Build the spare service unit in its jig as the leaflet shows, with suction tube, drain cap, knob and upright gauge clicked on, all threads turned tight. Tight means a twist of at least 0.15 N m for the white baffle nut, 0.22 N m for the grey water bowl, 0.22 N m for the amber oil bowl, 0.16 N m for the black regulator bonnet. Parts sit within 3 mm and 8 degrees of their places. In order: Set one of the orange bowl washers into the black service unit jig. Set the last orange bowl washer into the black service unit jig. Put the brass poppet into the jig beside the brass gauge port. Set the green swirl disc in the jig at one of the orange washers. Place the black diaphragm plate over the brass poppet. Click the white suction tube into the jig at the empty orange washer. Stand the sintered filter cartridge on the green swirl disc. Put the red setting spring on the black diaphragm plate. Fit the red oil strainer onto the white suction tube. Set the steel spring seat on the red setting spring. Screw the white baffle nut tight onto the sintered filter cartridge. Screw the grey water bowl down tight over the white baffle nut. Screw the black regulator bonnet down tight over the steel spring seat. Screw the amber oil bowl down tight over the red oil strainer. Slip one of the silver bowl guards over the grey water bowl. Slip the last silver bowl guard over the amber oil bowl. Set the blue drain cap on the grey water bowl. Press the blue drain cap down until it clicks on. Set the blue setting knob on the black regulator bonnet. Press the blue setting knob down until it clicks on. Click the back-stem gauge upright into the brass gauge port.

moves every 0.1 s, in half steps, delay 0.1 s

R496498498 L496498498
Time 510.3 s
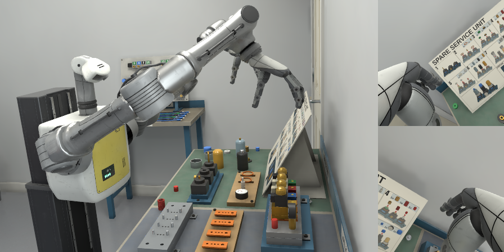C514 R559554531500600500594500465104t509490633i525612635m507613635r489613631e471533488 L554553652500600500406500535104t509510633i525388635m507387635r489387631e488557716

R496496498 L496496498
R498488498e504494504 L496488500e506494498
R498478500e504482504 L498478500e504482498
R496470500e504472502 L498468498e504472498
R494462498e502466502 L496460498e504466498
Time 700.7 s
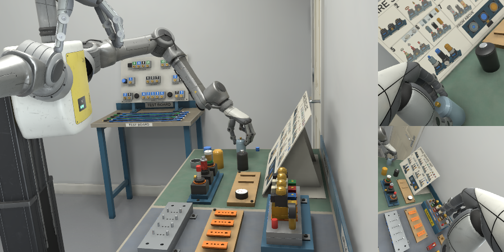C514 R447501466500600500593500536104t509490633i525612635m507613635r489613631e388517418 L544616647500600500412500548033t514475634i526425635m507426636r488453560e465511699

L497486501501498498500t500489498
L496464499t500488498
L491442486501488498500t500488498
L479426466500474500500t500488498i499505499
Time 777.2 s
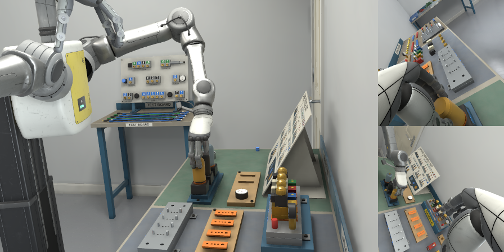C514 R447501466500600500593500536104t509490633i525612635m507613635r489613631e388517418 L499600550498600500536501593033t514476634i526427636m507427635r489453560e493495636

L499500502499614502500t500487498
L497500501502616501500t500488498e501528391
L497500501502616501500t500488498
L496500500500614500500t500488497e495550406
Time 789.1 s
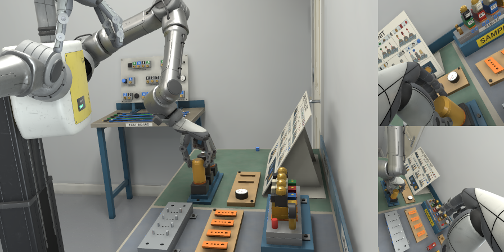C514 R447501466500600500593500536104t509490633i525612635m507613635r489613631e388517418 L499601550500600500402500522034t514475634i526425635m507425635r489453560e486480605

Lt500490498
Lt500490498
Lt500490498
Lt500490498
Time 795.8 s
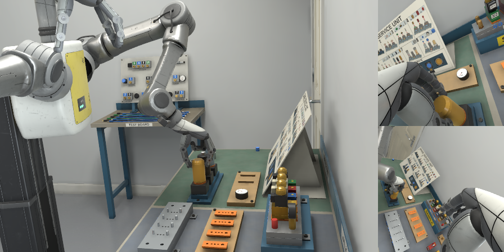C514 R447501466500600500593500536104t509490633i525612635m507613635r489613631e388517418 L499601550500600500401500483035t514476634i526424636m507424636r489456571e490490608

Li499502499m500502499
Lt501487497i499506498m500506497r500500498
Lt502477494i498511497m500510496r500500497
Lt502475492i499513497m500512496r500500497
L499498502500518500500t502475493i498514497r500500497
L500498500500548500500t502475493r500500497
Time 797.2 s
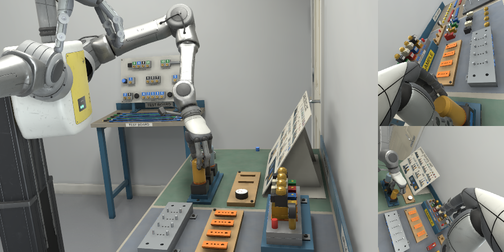C514 R447501466500600500593500536104t509490633i525612635m507613635r489613631e388517418 L500601550501600500480500598032t514474634i525426635m507426635r489455561e492492639

L497498501499612502500t502474492
L497498501499612502500t502474492e513550471
L497498501499612502500t502475493
L497500501499612502500t501475493
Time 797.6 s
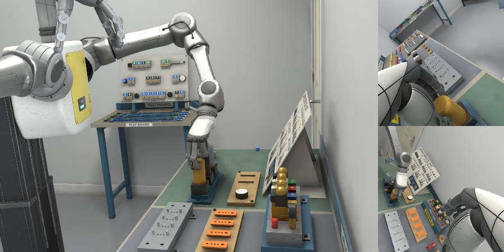C514 R447501466500600500593500536104t509490633i525612635m507613635r489613631e388517418 L500601550500600499558500581032t515474634i526425635m507426635r489453560e495501635

L496500500502614501500t501475493
L496498500502612501500t501475493
L497498501502612501500t501475493e491522385
L497498503500612500500t501475493
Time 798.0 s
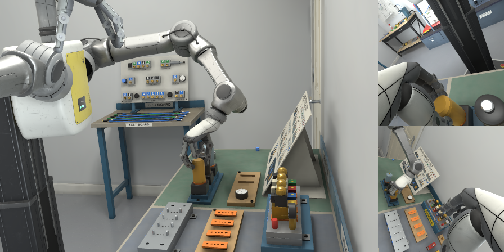C514 R447501466500600500593500536104t509490633i525612635m507613635r489613631e388517418 L500601550499600499599501512032t515474634i526425635m507426635r489453560e495507615

L497498503501612498500t501475492
L497498503503612499500t501475492
L497498503503610499500t501475492e469486407
L497498503501610498500t501475493
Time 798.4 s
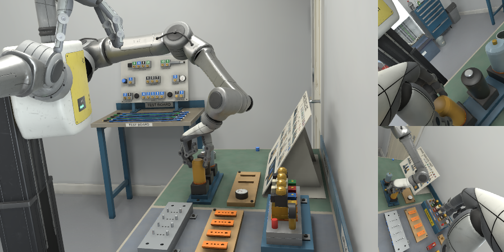C514 R447501466500600500593500536104t509490633i525612635m507613635r489613631e388517418 L499601550499600500569500428032t515474634i526425635m507426635r489453560e490506596

L497498503501612498500t501475493
L497498503501612498500t501475493
L499498504501612498500t501475493e482466474
L499498504500612500500t501475493e494474498
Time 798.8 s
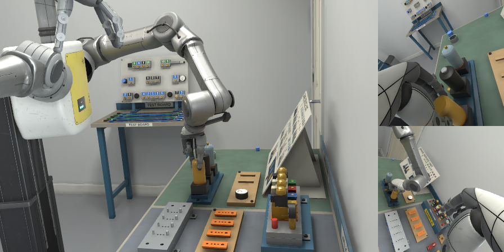C514 R447501466500600500593500536104t509490633i525612635m507613635r489613631e388517418 L499601550500600500494500400032t515474634i526425635m507426635r489453560e485497587

L499498502500610500500t501475492e496470505
L499498502501610498500t501474492
L499498502501610498500t501475492
L499498502501612498500t501475492
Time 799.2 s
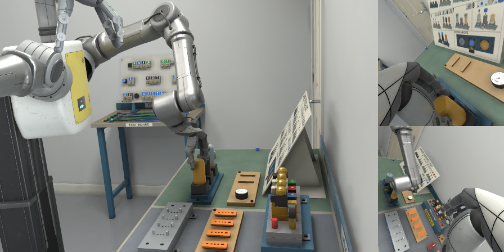C514 R447501466500600500593500536104t509490633i525612635m507613635r489613631e388517418 L499601550500600501429500429032t515474634i525425635m507426635r489453560e483488589

L499498502500612500500t501475493m500510497
L499498502500610500500t500475493e511470554
L499498502498600499500t500475493e526492578
L499498502498578499500t500475493e529510580
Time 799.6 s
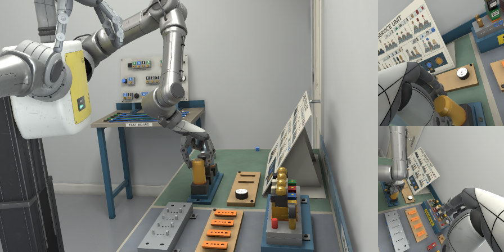C514 R447501466500600500593500536104t509490633i525612635m507613635r489613631e388517418 L499601551500600501400500507031t515473634i525424636m506428635r489453560e485481600

L499498497498550499500t500476492i500515496
L497498492498524499500t500476493m500506498
L495498490t500477493
Lt499477493i499516496m501504499
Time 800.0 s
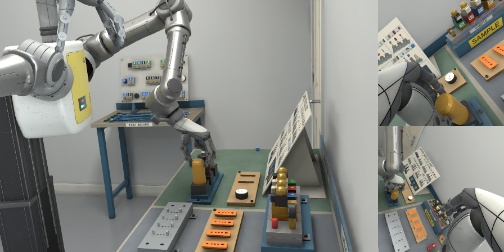C514 R447501466500600500593500536104t509490633i525612635m507613635r489613631e388517419 L500601552501600501403501522029t515472634i526424636m505430634r489453560e487482606

L497498492497500501500t499477493
L498498495t499488497i499508498m501502499
L498498499500498500500t500501500i500501500m499500500
L497498501i500499500
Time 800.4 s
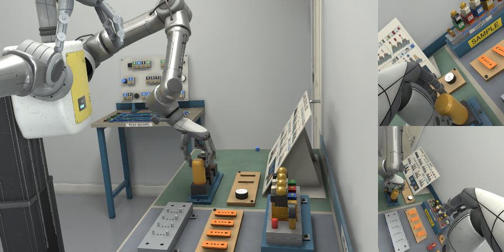C514 R447501466500600500593500536104t509490633i525612635m507613635r489613631e388517418 L500601552501600501402501522031t515473634i526422636m505430635r489453560e487482607

L497498501501496498500m500499500
Lt500501500i500499500m501499500
L499498502498496499500m501498500
L499498502497494501500t499505500i500496500m500495500
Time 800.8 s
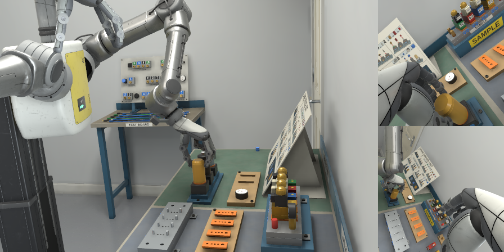C514 R447501466500600500593500536104t509490633i525612635m507613635r489613631e388517418 L499601552501600501402501521035t514475634i526421636m505427635r489453560e487482606

Lt499508500i499493500m501488500r500502505
L499490502500496500500t499509500i499492500m501486500
L499478502i499496499m501491500r500501506
L499468502m501497500r500501506
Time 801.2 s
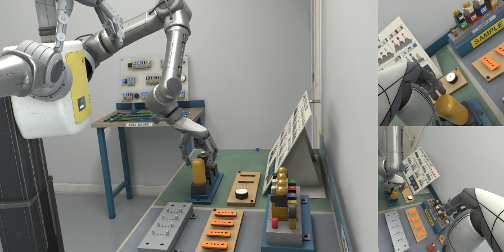C514 R447501466500600500593500536104t509490633i525612635m507613635r489613631e388517418 L500599551501600501402501518054t513483634i525413636m506414635r489455565e487480607

L497464501i500501500r500501505
L497472503500476500500
L499486504500432500500r500501502
L500496500500400500500
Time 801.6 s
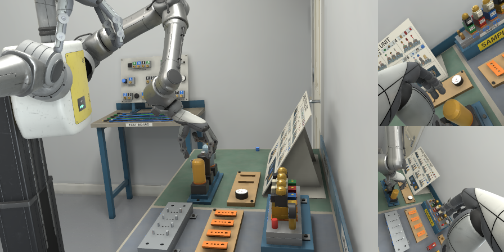C514 R447501466500600500593500536104t509490633i525612635m507613635r489613631e388517418 L500594552501600501400501496054t513484634i525414636m507414635r489456571e485478605

L498500499502390501500
L497500501502388501500e500548449
L497500503500388500500
L497500503500388500500
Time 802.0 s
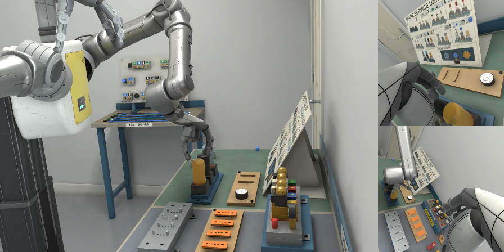C514 R447501466500600500593500536104t509490633i525612635m507613635r489613631e388517418 L500594551500600501434501425054t513484634i525414636m507414635r489457571e486487596

L499500504500388500500
L499500504500390500500
L499500502500390500500
L499500502500390500500
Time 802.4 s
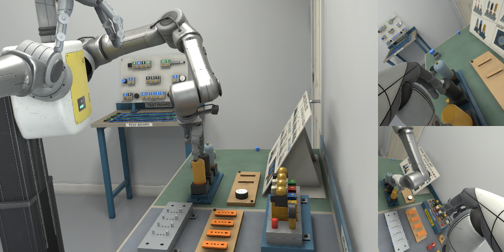C514 R447501466500600500593500536104t509490633i525612635m507613635r489613631e388517418 L500594551499600501520501402054t513484634i525414636m507414635r489457571e489500595

L497500503500390500500
L498500506499390502500e519548539
L498500506497390501500
L499500504498388499500
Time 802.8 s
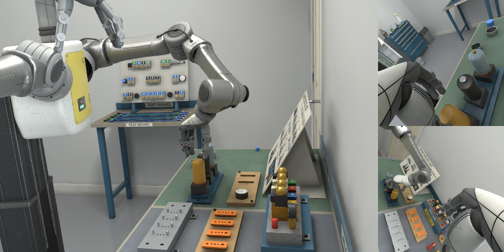C514 R447501466500600500593500536104t509490633i525612635m507613635r489613631e388517418 L500594551499600500585501447054t513484634i525414636m507414635r489457571e493509604

L499500504500388500500
L499500504498388499500
L499500504498390499500e509500604
L497486507497412501500
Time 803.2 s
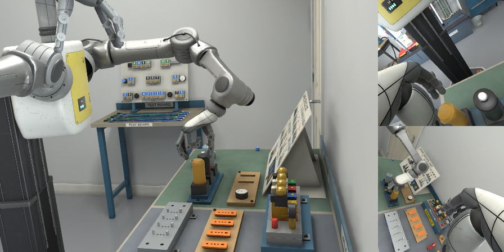C514 R447501466500600500593500536104t509490633i525612635m507613635r489613631e388517418 L500594551499600500599501516054t513484634i525414636m507414635r489457571e496511624

L499466515497450501500
L502458533498474499500
L505462560500474500500
L508476585502468501500
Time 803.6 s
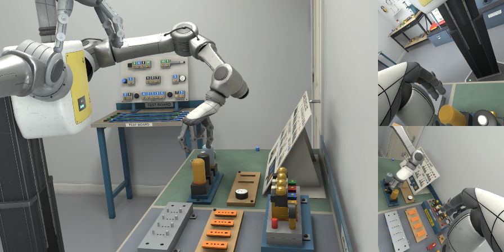C514 R447501465500600500593500536104t509490633i525612635m507613635r489613631e388517418 L501587558499600500589501545054t513484634i525414636m507414635r489457571e495505639

L509492600503464503500
L510506602503464503500
L511514601503464503500
L510518596503464503500
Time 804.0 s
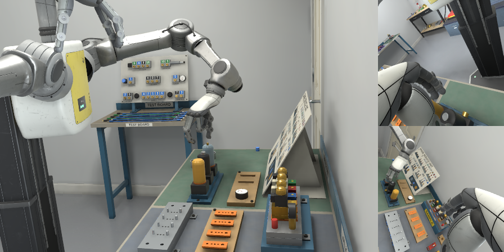C514 R447501466500600500593500536104t509490633i525612635m507613635r489613631e388517418 L503587579498600501574501567054t513484634i525414636m507414635r489457571e489503661

L510522596503462503500
L510524596503462503500
L510522596503464503500
L509522598503464503500
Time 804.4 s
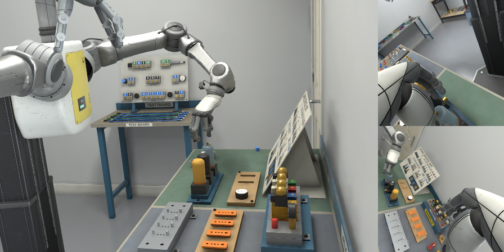C514 R447501466500600500593500536104t509490633i525612635m507613635r489613631e388517418 L506593602494600502550501587054t513484634i525414636m507414635r489457571e481504679

L511524599503464503500e457504563
L512524597503464503500
L510524596503464503500
L510528596501464503500
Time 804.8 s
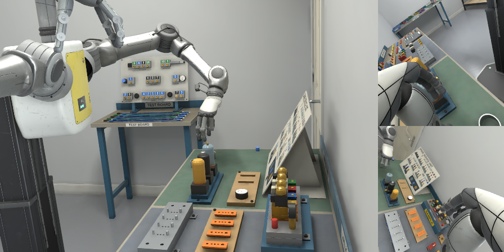C514 R447501466500600500593500536104t509490633i525612635m507613635r489613631e388517418 L508598620491600502528501596054t513484634i525414636m507414635r489457571e470505693

L511530594501464503500
L511536594501462503500
L510544590501462503500
L507552578501466503500
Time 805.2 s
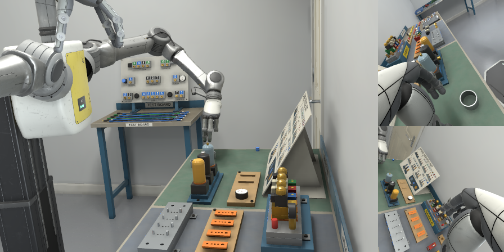C514 R447501466500600500593500536104t509490633i525612635m507613635r489613631e388517418 L511606639488599499501501600054t513484634i525414636m507414635r489457571e460510703

L505558564501468503500
L502556544501474503500
L502546522500482500500
L502530507500492500500
